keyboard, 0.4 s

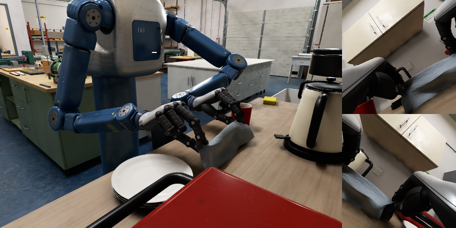R 78 266 530, 65 49 -59, 36 -87 -33, 0, tips 23 52 178, 35 70 178, 12 71 178, -15 61 79, -31 60 72. L 238 267 710, 65 47 -59, -34 88 32, 0, tips 29 -60 177, 33 -81 177, 11 -68 177, -14 -61 80, -31 -59 73. Camera 344, 0 32 95, 100 0 0

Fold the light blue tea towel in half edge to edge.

R> a20 f10 w19 L> a20 f11 w19
